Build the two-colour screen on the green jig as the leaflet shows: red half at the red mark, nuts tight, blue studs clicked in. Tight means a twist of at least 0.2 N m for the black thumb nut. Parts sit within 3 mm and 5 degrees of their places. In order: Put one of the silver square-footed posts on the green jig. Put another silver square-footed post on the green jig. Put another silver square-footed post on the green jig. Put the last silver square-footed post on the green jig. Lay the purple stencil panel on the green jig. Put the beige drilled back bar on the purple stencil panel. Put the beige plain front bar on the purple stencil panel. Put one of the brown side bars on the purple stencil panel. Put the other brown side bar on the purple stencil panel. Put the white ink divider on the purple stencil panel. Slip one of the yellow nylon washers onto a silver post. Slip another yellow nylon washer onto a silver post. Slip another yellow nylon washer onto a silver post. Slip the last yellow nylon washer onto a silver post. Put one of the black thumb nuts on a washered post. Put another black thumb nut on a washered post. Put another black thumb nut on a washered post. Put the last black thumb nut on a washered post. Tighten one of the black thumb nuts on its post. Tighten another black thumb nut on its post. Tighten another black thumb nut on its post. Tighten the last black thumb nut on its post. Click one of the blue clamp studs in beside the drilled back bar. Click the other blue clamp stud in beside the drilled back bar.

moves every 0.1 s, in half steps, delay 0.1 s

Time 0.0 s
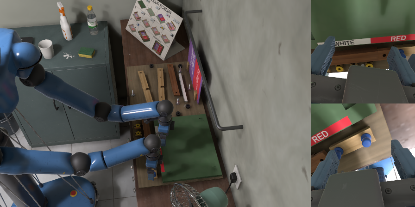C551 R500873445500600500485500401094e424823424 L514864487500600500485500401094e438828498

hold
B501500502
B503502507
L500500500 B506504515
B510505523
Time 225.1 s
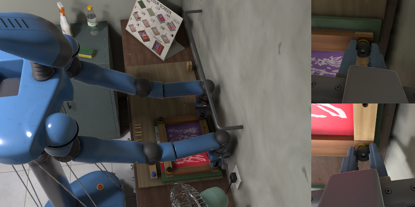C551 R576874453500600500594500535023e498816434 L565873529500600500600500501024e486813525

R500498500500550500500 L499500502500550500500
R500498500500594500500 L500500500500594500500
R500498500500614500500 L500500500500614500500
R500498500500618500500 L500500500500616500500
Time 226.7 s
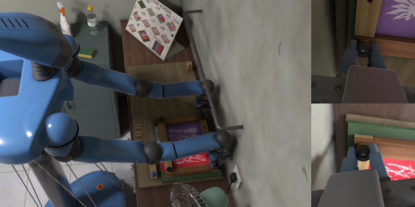C551 R576874453499600500406499467023e499815434 L566873529500600500400500501023e485814525

R500498500500568500500 L498500499500568500500
R500498500500524500500
hold
hold
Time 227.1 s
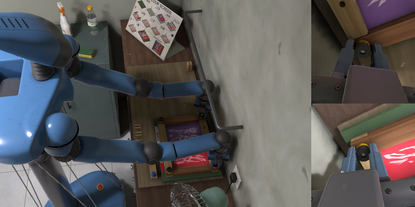C551 R576874453499600500400499509030e499815434 L565874528500600500409500542033e485814525

L500498500500500500500
R498500499500490500500 L500498500500492500500
R500500500500450500500 L499498502500450500500
R500500500500406500500 L499500502500406500500
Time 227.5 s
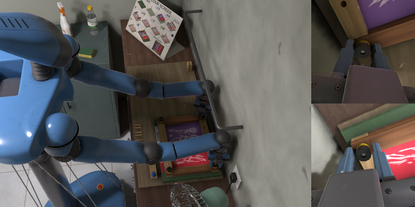C551 R576874453499600500400499500033e498815434 L565874528500600500406500535033e485814525

R500500500500386500500 L500500500500386500500
R498500499500384500500 L500498500500384500500
R498498499500384500500 L498498499501384498500
R498500499500384500500 L498498499501384498500
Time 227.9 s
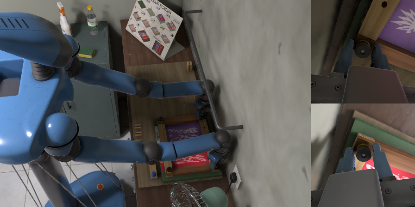C551 R576874452500600500434500425033e499815434 L566874529500600500412500452033e486814525

R500500500500382500500 L498500499500382500500
R499498502500382500500 L499500502500382500500
R499498502500384500500 L499500502500384500500
R500500500500384500500 L500500500500384500500
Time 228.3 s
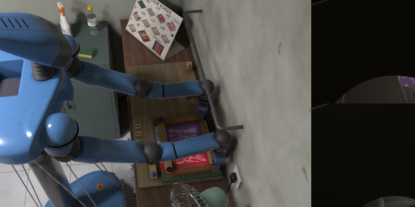C551 R576874453500600500517500401033e498815434 L565874529500600500482500402033e485814525

R500500500500382500500 L500498500500382500500
R500498500500382500500 L500498500500382500500
R498498499500384500500 L498498499500384500500
R498498499500384500500 L498498499500384500500
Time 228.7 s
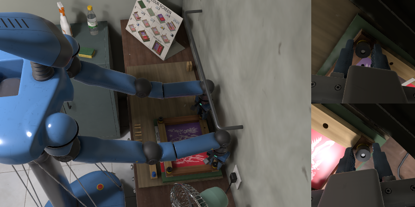C551 R576874453500600500587500451033e498815434 L565874529500600500566500425033e486814525

R500500500500382500500 L500500500500382500500
R500500500500390500485 L500500500500390500485
R500498500500434500500 L500498500500432500500
R500498500500478500500
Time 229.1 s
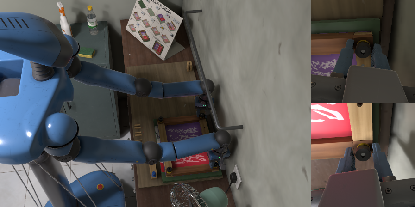C551 R576874452500600500595500531033e498815434 L565874529500600500600500496033e486814525

R500498500501496498500
R497500500
hold
hold
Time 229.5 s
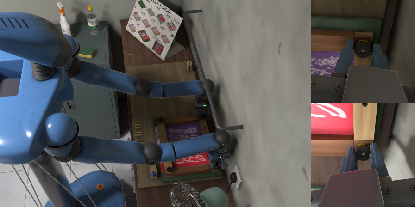C551 R576873452501600500594499535025e498816434 L565873529500600500600500500026e486814525

R500500500499500502492
hold
L500500500500500500492
hold
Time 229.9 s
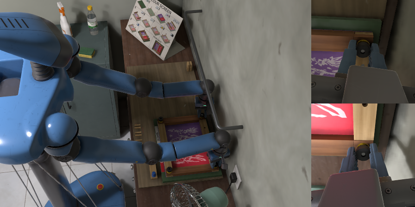C551 R576873453500600500594500535025e498815434 L565873529500600500600500500025e486814525

hold
R500500500500550500500 L500500500500550500500
R500500500500600500500 L499500502500598500500
R500500500500616500500 L497500500500614500500
R500500500500616500500 L498500499500616500500
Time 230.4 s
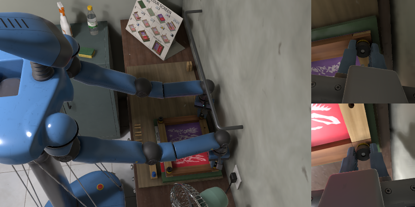C551 R576873452500600500600500498025e498816434 L565873529500600500593500464025e486814525

R500500500500616500500 L500500500500618500500
R500500500500616500500 L500500500499618502500
R500500500500618500500 L500500500499618502500
R500500500501618498500 L498500499500616500500
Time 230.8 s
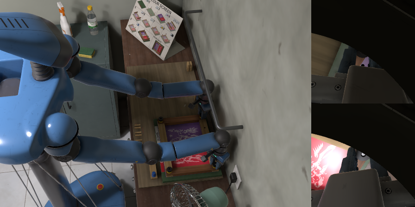C551 R576874452500600499562500421025e498815434 L565873529500600500531500405025e486814525

R500500500501618498500 L498500499500616500500
R500500500500616500500 L498500499499618502500
R500500500500616500500 L498500499499618502500
R500500500501618498500 L498500499499616502500
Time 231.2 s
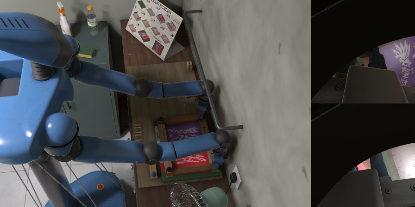C551 R576874453500600499477499403025e498815434 L566874529500600500445500416025e485814525

R500500500501618498500 L498500499499616502500
R501500498501618498500 L498500499499618502500
R501500498500616500500 L498500499500618500500
R501500498500608500510 L498500499500610500510
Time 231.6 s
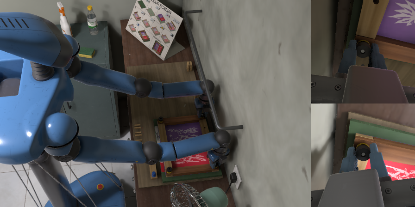C551 R576874453500600500410499457025e498815434 L566874529500600500400500490025e486814525

R501500498501568498508 L497500500499568502508
R501500498500524497500 L497500500499524502500
R500500500498504499500
R499500502500492500500 L500498500500490500500
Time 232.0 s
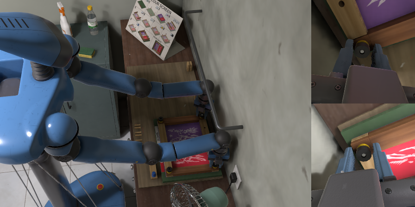C551 R576874452500600500400500508033e498816434 L565874529500600500409500542035e485814525

R499500502500450500500 L500500500500450500500
R500500500500406500500 L500500500500406500500
R500498500500386500500 L500498500500386500500
R498498499500384500500 L500498500503384500500
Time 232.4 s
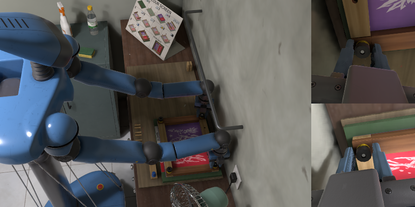C551 R576874453500600500404500472033e498815434 L565874529500600500400500506033e485814525

R498500499500382500500 L498498499503382500500
R500500500500382500500 L498500499500382500500
R500498500500382500500 L500500500500382500500
R499498502500384500500 L499498502500384500500
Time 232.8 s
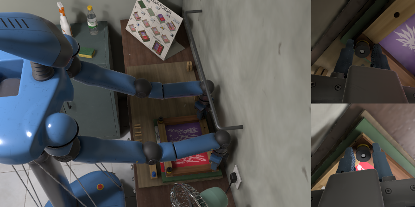C551 R576874452500600500462500407033e498815434 L565874528500600500433500426033e485814525

R497500500500384500500 L500498500500384500500
R498500499500382500500 L500500500500382500500
R500498500500382500500 L498498499501382498500
R500498500500384500500 L498498499501384498500
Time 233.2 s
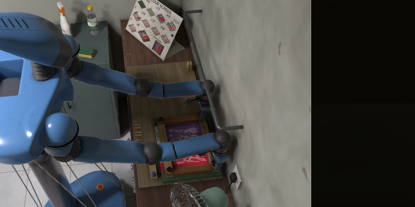C551 R576874453500600500548500412033e498816434 L565874529500600500516500401033e486813525

R500500500500382500500 L500500500500384500500
R500500500500382500500 L500500500500382500500
R500498500501382498500 L499500502500382500500
R497500500500392500486 L498500499500392500486
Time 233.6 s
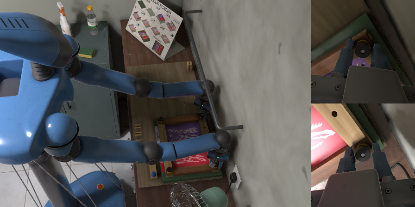C551 R576874453500600500599500483033e499815434 L565874529500600500587500450033e486814525

R498500499498432499500 L498498499500432500500
L500498500500476500500
hold
R499498502500500500500
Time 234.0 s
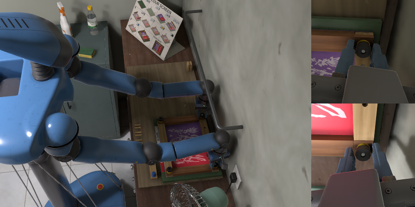C551 R576874452500600500594500535029e498816434 L565874529500600500600500500024e486814525

hold
R500498500500508500500 L497500500500508500494
R500498500500550500494 L498500499500550500500
R500500500500594500500 L500500500500594500500
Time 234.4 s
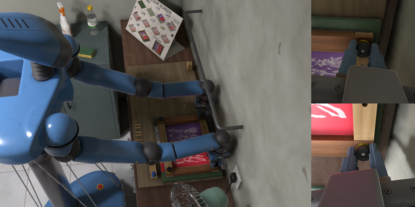C551 R576874452500600500595500532024e498816434 L565874529500600500600500498024e486814525

R500500500500614500500 L500500500500614500500
R500500500501616498500 L500500500500616500500
R500500500501616498500 L500500500499616502500
R500500500500618500500 L500500500499618502500
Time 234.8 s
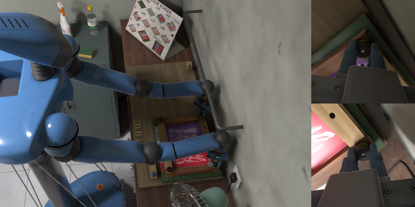C551 R576874452500600500590500456023e498816434 L565874529500600500569500428023e486814525

R502500501500618500500 L498500499500618500500
R502500501500616500500 L498500499500616500500
R500500500501616498500 L498500499499618502500
R501500498501618498500 L498500499499618502500
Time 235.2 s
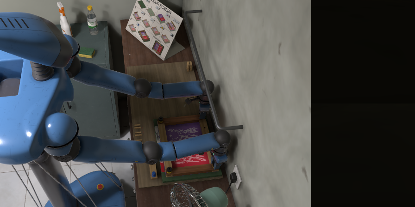C551 R576874453499600499522499402023e499815434 L565874529501600501487501401023e485814525

R501500498500618500500 L498500499499618502500
R501500498500618500500 L498500499499616502500
R501500498498618499500 L498500499499616502500
R501500498498618499500 L498500499499618502500
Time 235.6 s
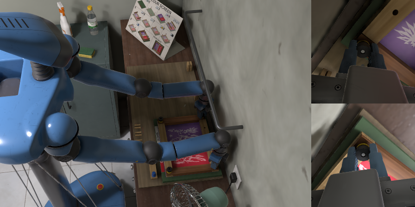C551 R576874453499600500437499422023e499815434 L566874529501600500415501448023e485814525

R501500498501616498500 L498500499499618502500
R501500498501608498510 L498500499499608502510
R501500498500568500500 L498500499499568502500
R500500497498524499500
